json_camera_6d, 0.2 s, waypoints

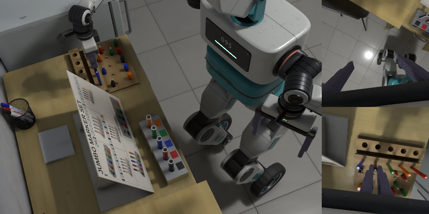R -260 -169 1665, 6 54 84, -36 -77 52, 11. L 333 97 1219, 6 54 84, -84 -43 33, 128. Base. Camera 1398, -6 -54 -84
{"right": {"position": [-0.260, -0.169, 1.665], "rotation": [-0.932, 0.331, -0.150, -0.359, -0.773, 0.524], "gripper": 0.011}, "left": {"position": [0.333, 0.097, 1.219], "rotation": [-0.539, 0.722, -0.433, -0.840, -0.428, 0.333], "gripper": 0.128}, "base": [0.000, 0.000, 0.000]}

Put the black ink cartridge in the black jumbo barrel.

{"right": {"position": [-0.261, -0.175, 1.657], "rotation": [-0.932, 0.331, -0.150, -0.359, -0.772, 0.524], "gripper": 0.009}, "left": {"position": [0.333, 0.097, 1.219], "rotation": [-0.539, 0.722, -0.433, -0.840, -0.428, 0.333], "gripper": 0.128}, "base": [0.000, 0.000, 0.000]}
